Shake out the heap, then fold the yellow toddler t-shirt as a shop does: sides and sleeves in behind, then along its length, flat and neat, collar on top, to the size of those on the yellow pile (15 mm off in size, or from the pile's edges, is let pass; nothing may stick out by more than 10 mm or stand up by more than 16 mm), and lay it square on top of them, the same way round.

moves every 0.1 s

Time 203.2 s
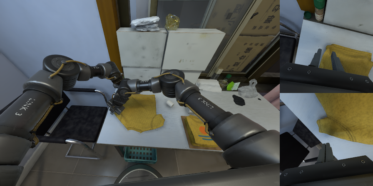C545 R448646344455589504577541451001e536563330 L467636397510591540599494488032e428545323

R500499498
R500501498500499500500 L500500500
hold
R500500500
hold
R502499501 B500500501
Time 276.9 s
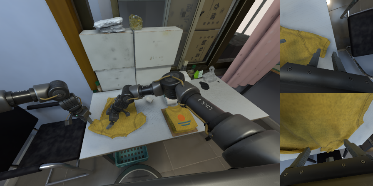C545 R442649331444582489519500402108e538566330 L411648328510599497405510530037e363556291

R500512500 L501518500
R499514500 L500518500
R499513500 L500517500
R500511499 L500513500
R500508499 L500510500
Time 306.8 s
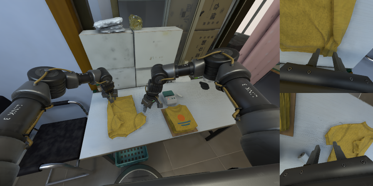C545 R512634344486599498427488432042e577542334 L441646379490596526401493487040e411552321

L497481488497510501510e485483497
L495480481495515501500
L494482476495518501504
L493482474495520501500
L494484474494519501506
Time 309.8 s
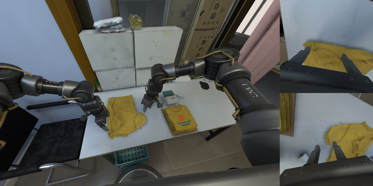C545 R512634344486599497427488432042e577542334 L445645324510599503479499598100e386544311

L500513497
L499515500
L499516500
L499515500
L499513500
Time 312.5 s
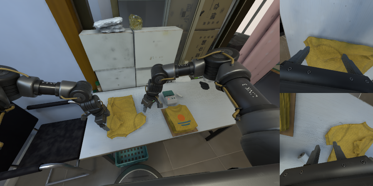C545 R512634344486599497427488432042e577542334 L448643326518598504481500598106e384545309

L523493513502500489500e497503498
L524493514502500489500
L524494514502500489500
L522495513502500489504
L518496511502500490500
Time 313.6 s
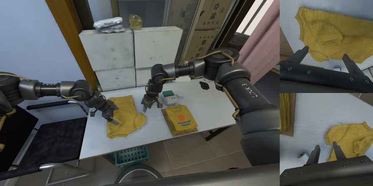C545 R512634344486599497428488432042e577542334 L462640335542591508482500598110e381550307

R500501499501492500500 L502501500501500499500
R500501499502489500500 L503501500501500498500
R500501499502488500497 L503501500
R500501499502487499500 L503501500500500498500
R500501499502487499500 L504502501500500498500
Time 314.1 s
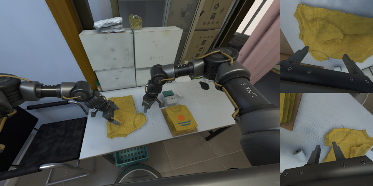C545 R512635344487599498442491419039e576541334 L463640335544589508482500598110e381552307

R500502499502485500500 L504502501500500497500
R500502498502484500500 L505502501501500497500
R500502498502484500500 L505501501501500497500
R499502498502483500500 L505502500
R499502498503482500500 L504502500500500497500
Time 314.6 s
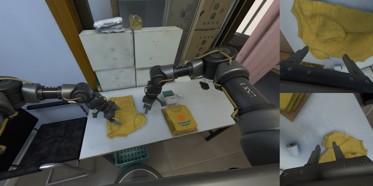C545 R512636343488599498468494406039e575541334 L466641335548587509482500598110e381554307

R500502498503482500500e497496500 L505503501500500497500
R500502498503482500500 L505502501501499497500
R500503498502481500500 L506502501501500497500
R499503498502481500500 L505503501501500497500
R500503498503481500500 L505503501
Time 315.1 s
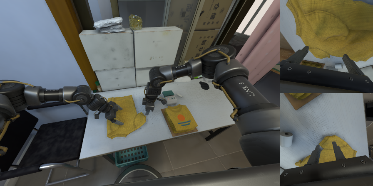C545 R512638342488599498500498400039e573540334 L468643336552585510481500598110e380557306

R500503498503481499500 L505502501500500498500
R500502498503481499500e495495500 L506502501500500498500
R499502498503481500500 L506502501501500497500
R499502498502482500500 L505502500
R500503498502483500500 L504502500500500498500
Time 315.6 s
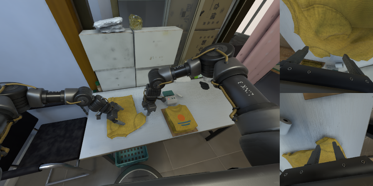C545 R512639341490599499532503405039e572538334 L471644336555583511481500598110e381560306

R500503499502483500500 L504502501
R500503499503483500500 L504502501500500499500
R500503499502482500500e497497500 L504502501
R500503498502482500500 L504502500
R500503498502482500500 L504502500
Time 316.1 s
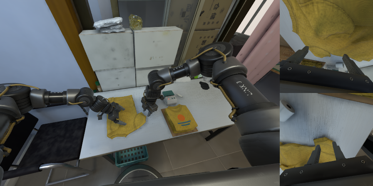C545 R512640340490599500559506419039e570538334 L473645337556582511481500598110e382561307

R500503498502481500500 L504502500
R500503498502481500500 L504501501
R499503498502481500500 L504501501
R499503498503480500500e496496500 L504501501
R500503498503480500500 L504502500
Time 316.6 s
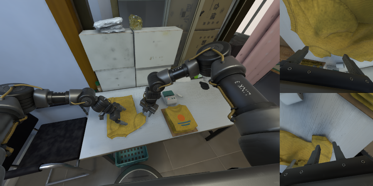C545 R511642339490599500583509444039e569537334 L475646337556582511482500598110e383563308

R500503498502481500500 L503502501
R500503498502482500500 L503502501
R500503499502483500500 L503501501
R500504499502483500500 L504501500
R500504499502484500500 L503502500
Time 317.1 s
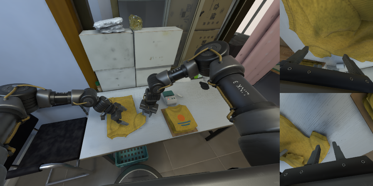C545 R511644339490599501596510472039e567537334 L477647337556582511481500598110e385563308

R500504498502485500500e496499500 L503503500
R500504499501486500500e496500500 L503503501
R500505499501488500500e498503500 L503503500
R500506499501490500500e503511501 L502503500e502499502
R500508499501494500500e502512501 L501505500
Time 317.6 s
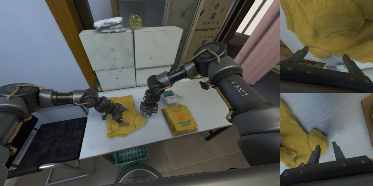C545 R511646338490599501599510494039e567538335 L478648338556582511481500598110e386564309

R500510500e500513501 L501507500
R500514500e498515501 L501511500
R499516500e501520501 L501512500
R500517500e503522501 L501513500
R501516500e504521501 L501512500
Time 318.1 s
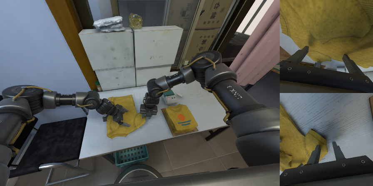C545 R511653338490599500599510494039e567546335 L478653338556582510482500598110e388567309

R501513500e500514501 L501509501
R500511499 L501508500
R499505500 L501504500
hold
hold
hold
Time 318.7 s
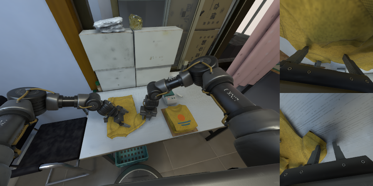C545 R511657338490599501599510494039e567550335 L479656338556582511481500598110e389569310

hold
R500500500500500500495
hold
hold
hold
R499500500500500500495
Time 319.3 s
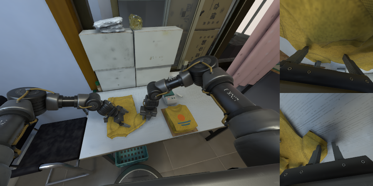C545 R511657338489599501599511494029e567550335 L479656338556582511481500598110e389569310

R498501500
R498501500500500500495
R498501500
R498500500500500500495
R497501500
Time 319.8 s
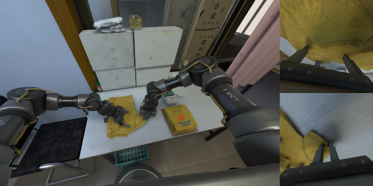C545 R510657338489599501599511494019e567551335 L479656338556582511481500598110e389569310

R497501500500500500496
R497501500
R497501501500500500495
R497502501
R498502500500500500497
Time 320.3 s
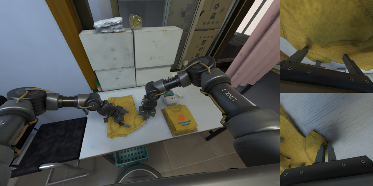C545 R509657339489599501599511494006e565551335 L479656338556582511481500598110e389569310

R498502500
L500501500
hold
hold
R499502500
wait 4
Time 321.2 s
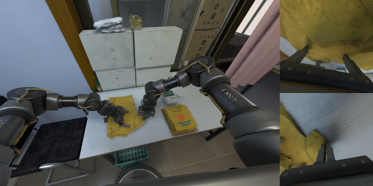C545 R508657339489599501599511494005e565551335 L479656338556582511481500598110e389569310

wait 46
R498499500499499502500
R497495500498498505500
R497490501498498509500
R497487501498498510495
R496484500498497511500
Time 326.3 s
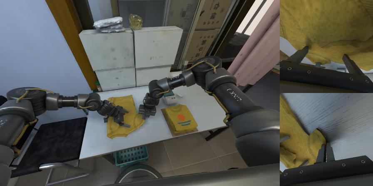C545 R507654338480598498598520496004e571550335 L479656338556582511481500598110e389569309

R495483500498497512500
R496483499498497511500
R496484499498497510500
R494485499498497509500
R492486499499497507500
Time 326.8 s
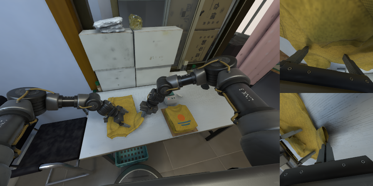C545 R504646338463593493593537500003e583549333 L479656338556582511481500598110e388569309

R491486498500497506500
R489486498501497505500
R488486498500497505500
R487486498500497505500
R487487498500497506500e501495500
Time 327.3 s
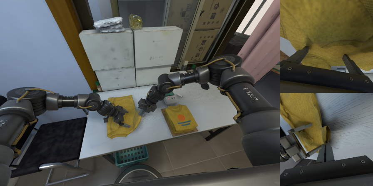C545 R499639337455589491589546505003e585548333 L479656338556582511481500598110e389569309

R488489497501497505500
R487490497501497502500
R485492497502497499500
R484493497502497497500
R483494497502497497500
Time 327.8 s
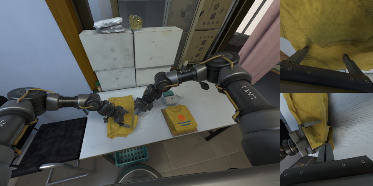C545 R492634336453588491587547511003e580545334 L479656338556582511481500598110e389569309

R483493497502497497500
R485494497502497497500
R487495498502498497500
R490497498502498498500
R494498499
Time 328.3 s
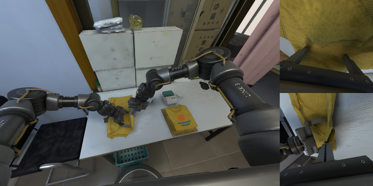C545 R485632334458591492589543516003e570541335 L479656338557582511481500598110e389569309

hold
hold
hold
hold
hold
L498497500
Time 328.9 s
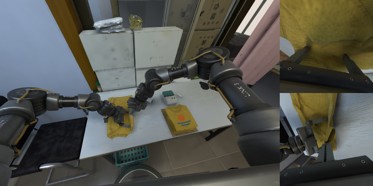C545 R484632334458591492589542517003e569541335 L479656338556582511481500598110e389569309

L496492499
L494487499
L492484498
R498500499500499499500 L486481498500500501500
R496500499500498498500 L478479498
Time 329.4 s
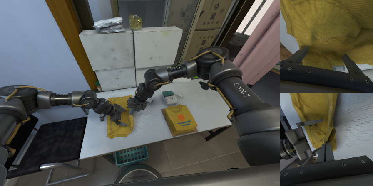C545 R484632334459591492589542517003e569541335 L474649337556582511481500598110e384565308

R494500499500498497500 L470477498500500502500
R492500498500498497500 L465477497499500503500
R491500498500498497500 L465478498499500503500e479475487
R491501497500497497500 L468480499499500503500
R491502498499497497500 L472485500
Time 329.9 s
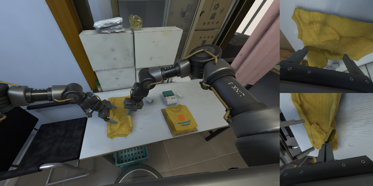C545 R480632333464593490590537521003e561540335 L457638336552585510481500598110e373554301

R490502498499498497500 L476489502500500502500
R488503498500498496500 L479492504501499502500
R488503497500497496500 L481492504501499503500
R488504497500497496500 L482493505
R488504497500498496500 L482493506501499502500
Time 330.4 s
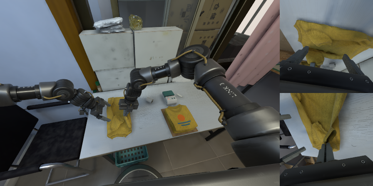C545 R474634332471595488592531524003e551540334 L447634339549586512480498598110e368549297

R487505497500498496500 L482494506501499502500
R487506498500497495500 L483495506501499503500
R488506498500497495500 L483496507
R488506497500498496500 L484497507501500503500
R489508497500498496500 L485498509501499503500
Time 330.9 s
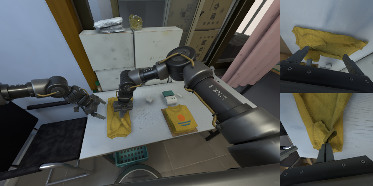C545 R468637331479597486593525528003e539540332 L439632342545588514479495598110e365547294

R489510497500497496500 L486499511502499502500e500493499
R489511498500497496500 L486500513502499502500e500493500
R489512498500497496500 L485500514502499503500e501495501
R490514498500497496500 L486500515501499503500e501498502
R491514498499497497500 L488500515501499502500
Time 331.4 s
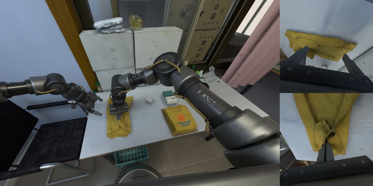C545 R462643330486598485593518533003e527544328 L432632349541589517478492597110e365544294

R492514498499497497500 L490500514501499502500
R493512499500498497500 L492500513501499502500
R495511499501499496500 L495500510
R497510499501499496500e487513492 L497499508
R499509499501499496500 L498500507
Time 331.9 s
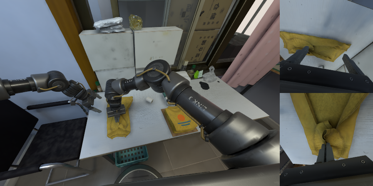C545 R460648330492598484593513535003e518549324 L428632354540590518477491597110e367544295

R500509499501500496500 L499500508
R499509499501500496500e488510492 L500500507
R499508499501500497500e491511494 L499499506
R499507500501500497500e491512494 L499500504
R501505500e495510496 L499500504
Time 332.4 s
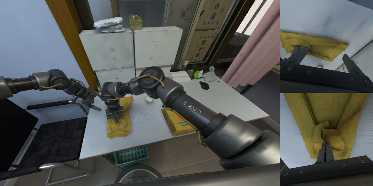C545 R459652329498599486593507535003e513554321 L428632357540590518477491597110e368544297

R501503500500500498500e496506496 L500500502
Re498503498
hold
hold
hold
hold
